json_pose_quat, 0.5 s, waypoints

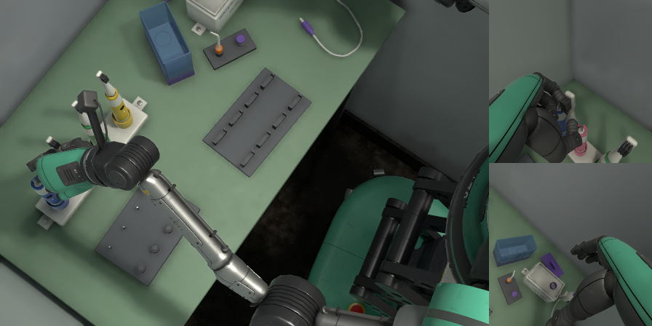R 575 -224 354, 0 0 -100, 100 0 0, 96, tips 15 -12 123, 21 106 124, 4 106 125, -13 107 122, -28 104 102. L 737 193 235, 43 -35 -83, -62 -78 0, 2, tips 18 -33 107, 18 -57 108, 6 -45 63, -10 -43 56, -22 -42 51. Base. Camera 344 348 1309, 9 -24 -97, -91 -42 2
{"right": {"position": [0.575, -0.224, 0.354], "rotation": [0.001, -0.707, -0.707, 0.001], "gripper": 0.096, "thumb": [0.015, -0.012, 0.123], "index": [0.021, 0.106, 0.124], "middle": [0.004, 0.106, 0.125], "ring": [-0.013, 0.107, 0.122], "little": [-0.028, 0.104, 0.102]}, "left": {"position": [0.737, 0.193, 0.235], "rotation": [0.095, 0.903, -0.317, 0.274], "gripper": 0.002, "thumb": [0.018, -0.033, 0.107], "index": [0.018, -0.057, 0.108], "middle": [0.006, -0.045, 0.063], "ring": [-0.010, -0.043, 0.056], "little": [-0.022, -0.042, 0.051]}, "base": [0.000, 0.000, 0.000]}

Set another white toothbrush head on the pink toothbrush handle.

{"right": {"position": [0.575, -0.223, 0.354]}, "left": {"position": [0.740, 0.192, 0.230], "gripper": 0.000, "thumb": [0.018, -0.041, 0.102], "index": [0.020, -0.048, 0.103], "ring": [-0.011, -0.043, 0.056], "little": [-0.021, -0.042, 0.051]}}
